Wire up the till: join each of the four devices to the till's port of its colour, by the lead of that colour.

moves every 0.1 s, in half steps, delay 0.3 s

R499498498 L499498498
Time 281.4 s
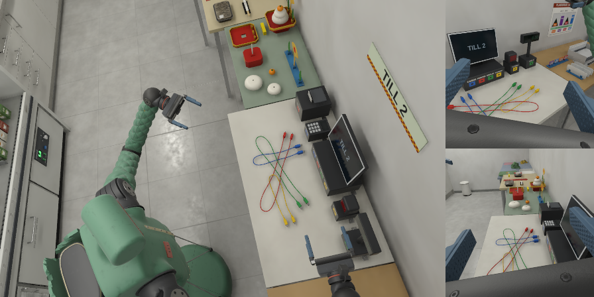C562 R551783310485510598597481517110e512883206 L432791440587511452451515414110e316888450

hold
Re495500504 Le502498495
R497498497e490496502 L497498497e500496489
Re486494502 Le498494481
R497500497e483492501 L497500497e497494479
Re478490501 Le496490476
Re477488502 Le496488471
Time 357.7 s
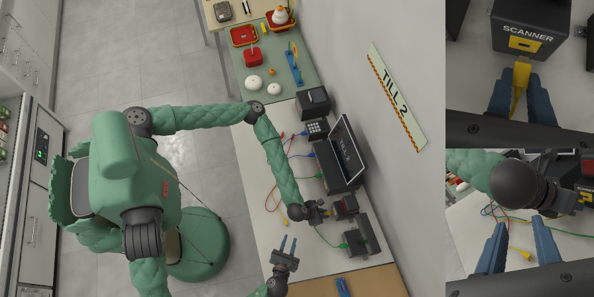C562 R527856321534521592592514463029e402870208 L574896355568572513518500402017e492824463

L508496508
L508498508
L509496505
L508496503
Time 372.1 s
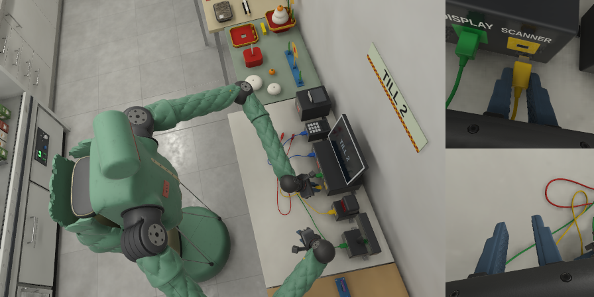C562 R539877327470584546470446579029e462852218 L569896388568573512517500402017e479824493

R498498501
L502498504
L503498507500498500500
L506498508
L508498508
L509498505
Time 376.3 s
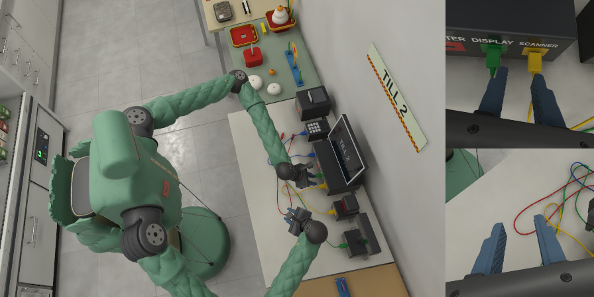C562 R525852347460573555545464582034e470853226 L564886397567574501498504400028e473815507

R483464551489540535500 L467500578510556509500e461422554
R486470552489542535500 L467502580508556509500e470416542
R490474552489542535500 L467502580511556510500
R495480548490538533500 L469502575510552509500
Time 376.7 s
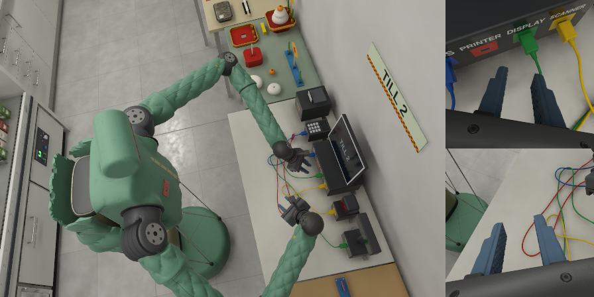C562 R521841359459566563577489562034e475854231 L557888415557579479453511412028e459797527

R498486545490536531500 L472500569508550508500e495420509
R501490543491534530500e513506519 L474500566508546508500e501432502
R503494542492532527500e512514532 L475498563510544507500e490470507
R504498540492532527500e509518535 L472502560510544507500e470528522
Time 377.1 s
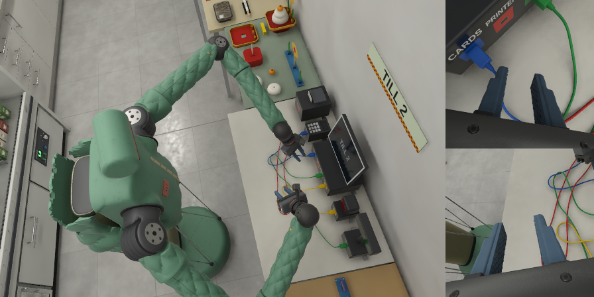C562 R520837368462562569591511540034e477855235 L552889429543584467426513434028e454783533

R507500545491534530500e512518536 L467502569510548509500e456558530
R510504552490540533500e514514537 L462504578510554509500
R513510555489540533500e515514539 L464502582510556509500
R516512552489540533500e514514542 L466500581510556509500
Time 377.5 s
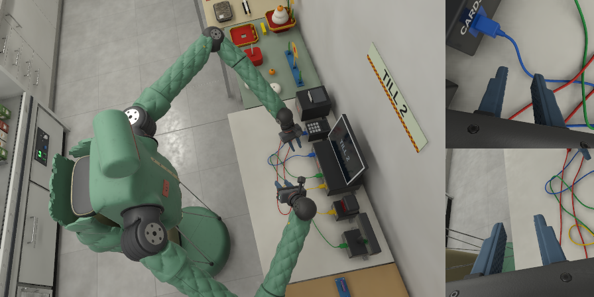C562 R521836379467558575592536513034e479858241 L546889445525588460406511467028e446779539

R518514551489542535500 L467500580510556509500
R518512551489542535500 L468500577510554509500
R515512550489542533500 L475500561510544507500
R515512550489542533500 L481500546508530503500
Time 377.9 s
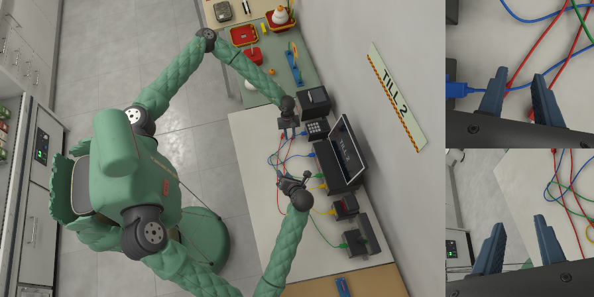C562 R524839389474557578582555487034e481860246 L540890461506592461400507501028e440782542

R512512543491534530500 L488498523505516502500
R509508531494526522500
R505502515497516512500
R501498502 L498496496500500500500
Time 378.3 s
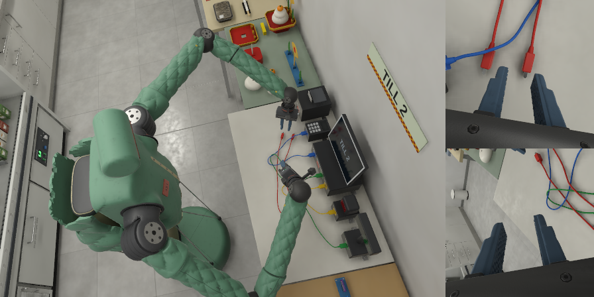C562 R528843402484558580554573458034e485863256 L535891475490594467406502534028e438782544

hold
hold
hold
hold
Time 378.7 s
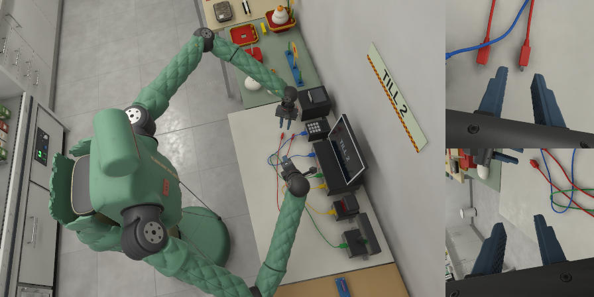C562 R530844405487559580544576452034e485863258 L535891475489594468407501536028e438782543

R498498496 L498498496
R499498494 L500498496
hold
hold
R498496496
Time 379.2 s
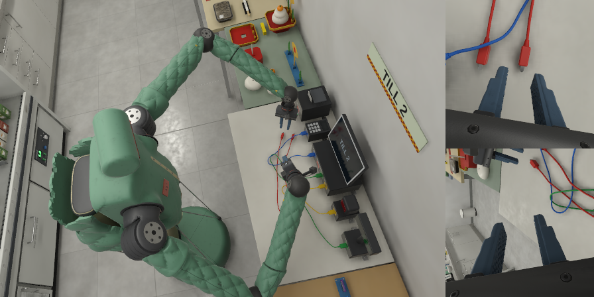C562 R530844405487559580544576452034e485863258 L535891475489594468407501536028e438782543

hold
L496500495
L492512491500498500500
L486526489501496502500
L486536489501496502500
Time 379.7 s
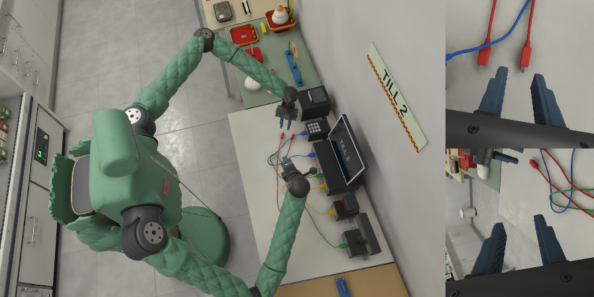C562 R530843405487559580544576452034e485863258 L535891475489594468407501536028e438782543

L491536489e520520487
L494532492500498500500e522516486
L495526493
L498514495
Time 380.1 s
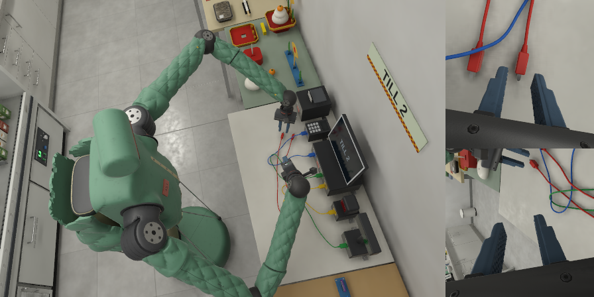C562 R530844405487559580544576452034e485863258 L532898473488594468406500533028e439785542

L498506496
hold
hold
L497496497500500500471
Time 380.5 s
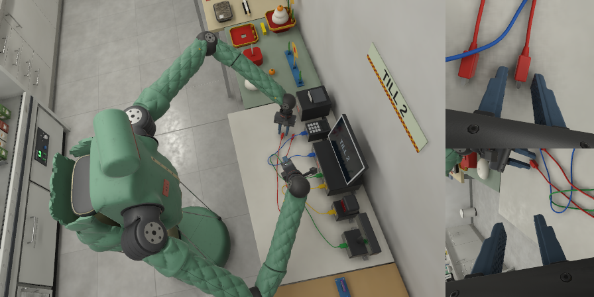C562 R530843405487559580544576452034e485863258 L532903473489594468406500533028e441787542

hold
hold
L499496498
hold
hold
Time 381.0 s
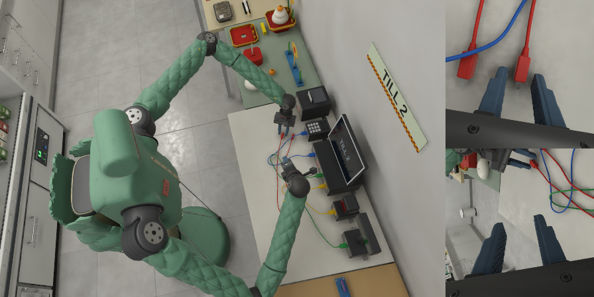C562 R530843405487559580544576452034e485863258 L532903473489594467406500533025e441787542

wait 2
R495516513 L499468498
R491536530 L498442495498502495500
R488558551 L493436470485506480500
R487572565 L488446442473512468500
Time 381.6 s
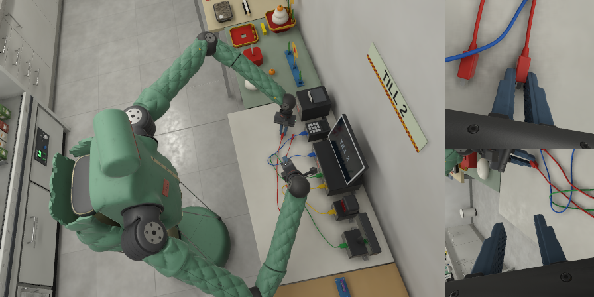C562 R530844405487559580544576452034e485864259 L532903473488594467406500533011e440786542

R484580573 L485458426465514461500e456530519
R486584572 L484466420462516458500e453540518
R488580567 L486472419462516458500e456548515
R489576564 L485474421464514459500
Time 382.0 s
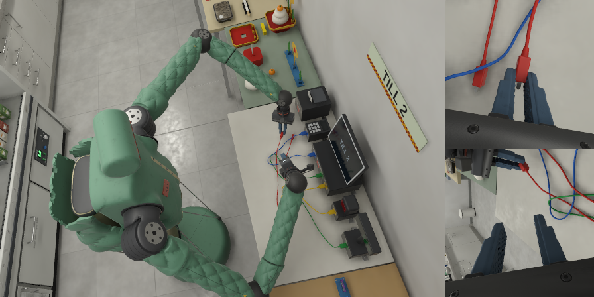C562 R528857417487559580544576452034e483871268 L531891465501590456409519537011e430786548

R489558551 L486476434469512465500
R493534529 L489482455478508475500
R496514511 L493490475
R498502501 L497496488496502495500
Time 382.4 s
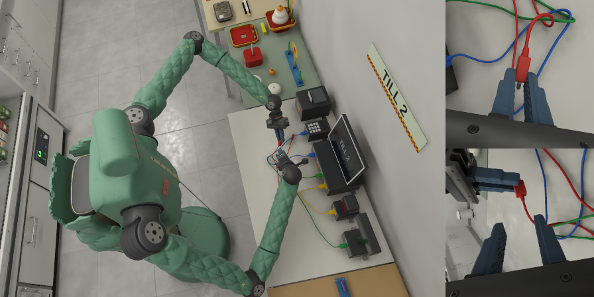C562 R526873430487558580544576452034e480876277 L528886450517574435422550538011e422793550

hold
hold
R496508515 L497496499
R492520532501500497500
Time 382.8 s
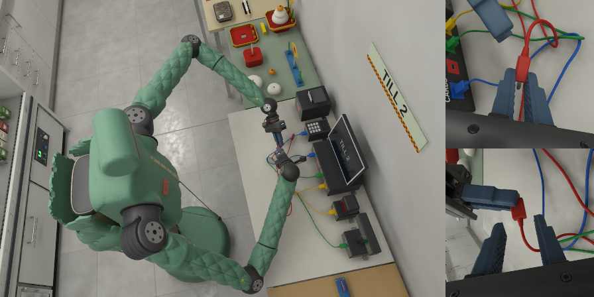C562 R525878435487559580544576452034e479878280 L527884445522565427430563535011e418799551

R490524537
R492520532
R495510519
R496502506
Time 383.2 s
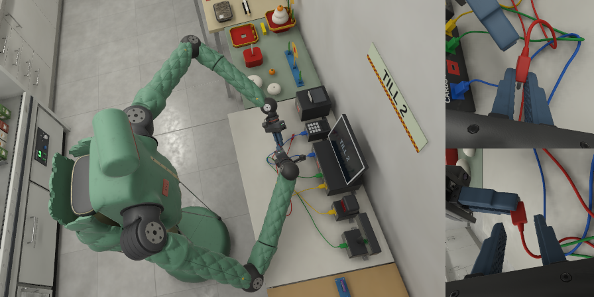C562 R524881439487558580545576452034e479879285 L527884445522565427430563534011e418799551

R497498499
hold
R499496498500500500466
hold
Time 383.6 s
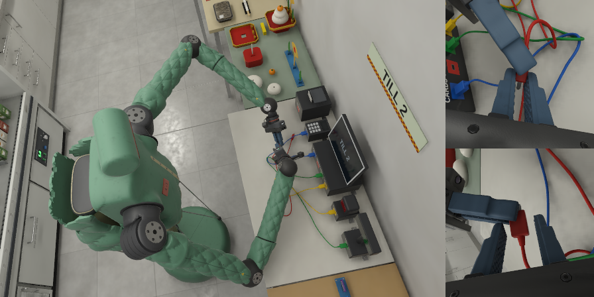C562 R524884443488558580545575452034e478880287 L527884445522565427430563534011e418799551

hold
hold
hold
hold
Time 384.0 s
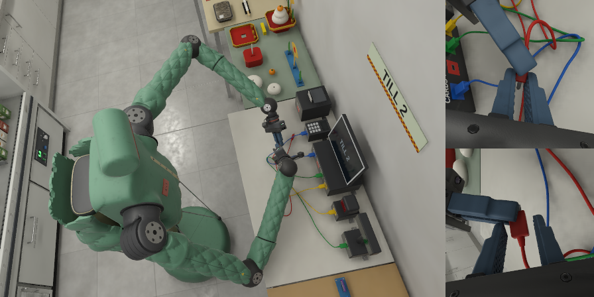C562 R524884443488558580545575452021e478880287 L527884445522565427430563535011e418799551

L498496496500500500517
hold
hold
hold
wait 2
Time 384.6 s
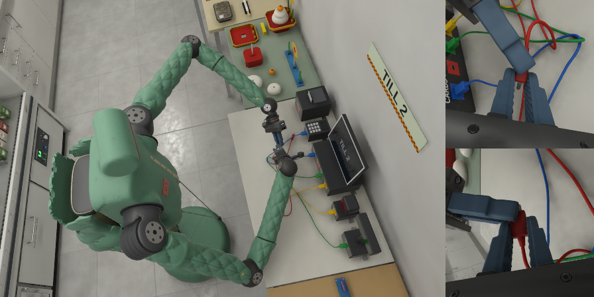C562 R524884443488558580545575452018e478880287 L527884445522565427430563534028e418799551

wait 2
L495488509502500499497
L490472531
R506498493498504496500 L504474555510492502500
R519502483491512489500 L533496575524482505500e515462500
R537508470480520480500 L563520584537474505500
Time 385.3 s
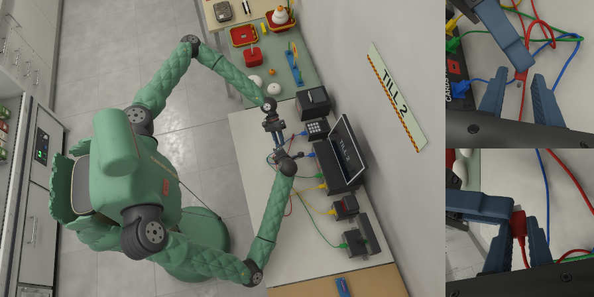C562 R524884443487558580545575452018e479880287 L526882448522565427430563535025e416797552

R553514461473526475500 L577534582542472506500
R559516456469530470500 L569536568537474505500
R563512455467532469500 L551526552530480504500
R561510456467534469500 L530514533521486502500
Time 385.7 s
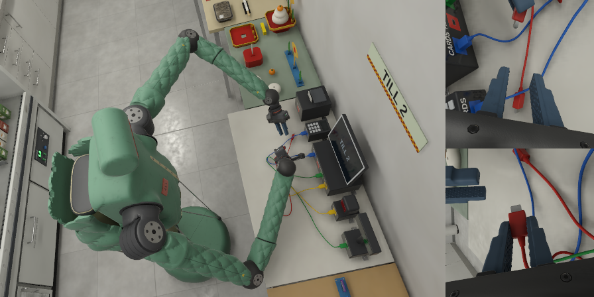C562 R530885439502566575546566440018e480878285 L535884462529578444424554536025e418790552

R559508455468534468500
R558506453468532466500
R560506452467532469500
R552506460471528473500e548454516
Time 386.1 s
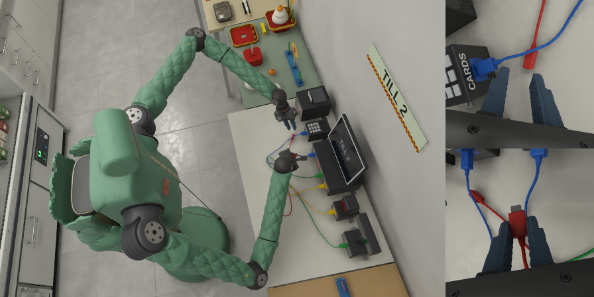C562 R545889429537578550540536415018e484874285 L545889472533587463418546535025e427785549

R543508468477524477500e586408497 L501498497
R537508470481520482500e602378494 Le516502493
R534510472485516485500e589382504
R531514480489510490500e556422513
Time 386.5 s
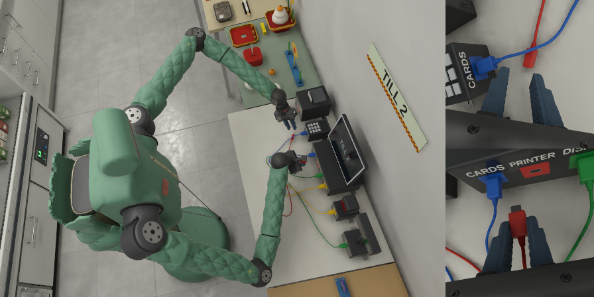C562 R555891421558577526527512405018e489870286 L545889472533587464418546535025e427785549

R521522493e525466517
R508518499e507494516
R502504499500500500500
hold
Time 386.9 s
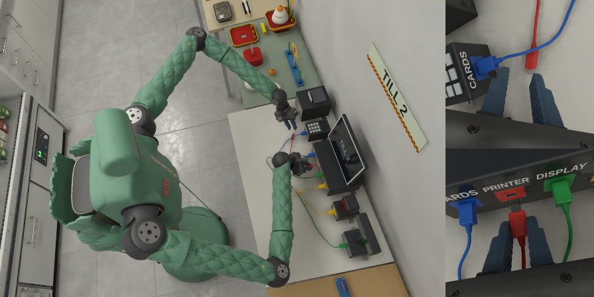C562 R562894417568573513518500402018e506848284 L545889472533587464418546535025e428785549

hold
hold
R501496502e506492515
R504496505e513482519
R507496506e517476519
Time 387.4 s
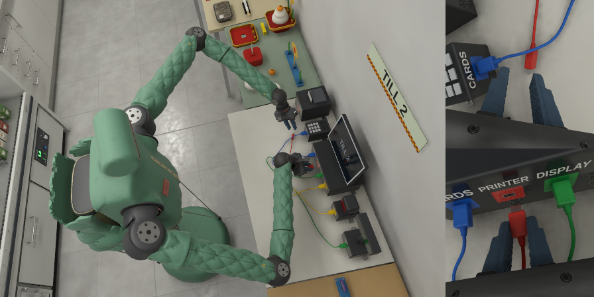C562 R563896417567573513518500402018e507847285 L545889472533587464418546535025e428785549

R506496504e517478519
R506496504e512486517
R507494501
R508498499
